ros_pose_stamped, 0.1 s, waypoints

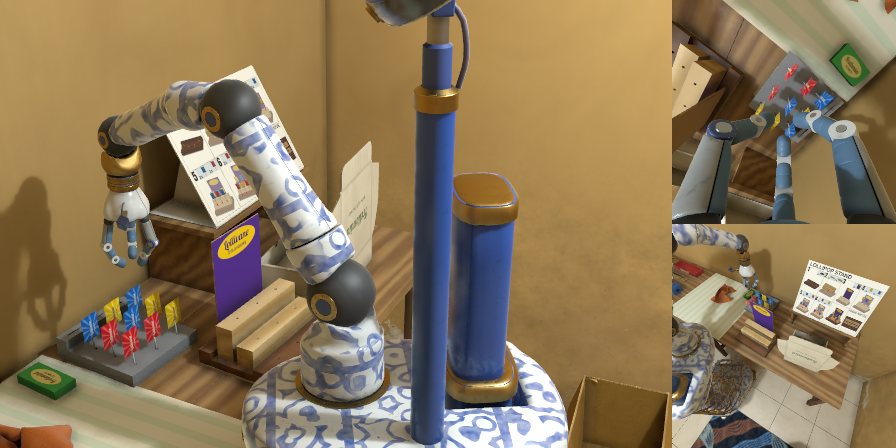R 470 -324 248, 1 0 -100, 91 -41 0, 26, tips 0 -21 147, 18 10 147, -18 10 146. Base. Camera 152 1219 1038, -5 -90 -43, -100 6 0
pose: {position: {x: 0.4704, y: -0.3236, z: 0.2484}, orientation: {x: -0.840, y: -0.543, z: -0.004, w: 0.000}}
gripper: {position: 0.0257}
thumb: {thumb_x: 0.0000, thumb_y: -0.0211, thumb_z: 0.1467}
index: {index_x: 0.0178, index_y: 0.0103, index_z: 0.1467}
middle: {middle_x: -0.0181, middle_y: 0.0104, middle_z: 0.1463}
base: {forward: 0.0000, left: 0.0000, turn_left: 0.000}

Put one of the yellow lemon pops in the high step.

pose: {position: {x: 0.4694, y: -0.3241, z: 0.2454}, orientation: {x: -0.839, y: -0.544, z: -0.005, w: -0.001}}
gripper: {position: 0.0255}
thumb: {thumb_x: 0.0000, thumb_y: -0.0209, thumb_z: 0.1466}
index: {index_x: 0.0178, index_y: 0.0106, index_z: 0.1467}
middle: {middle_x: -0.0177, middle_y: 0.0105, middle_z: 0.1471}
base: {forward: -0.0003, left: 0.0000, turn_left: 0.000}
